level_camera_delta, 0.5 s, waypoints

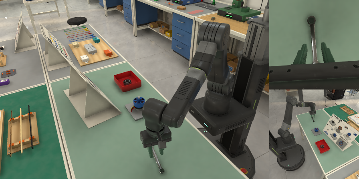R 40 706 568, 0 100 0, -96 0 -27, 34. Camera 749, -4 56 82, 100 7 0

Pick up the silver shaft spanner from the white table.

R501530500500498500500
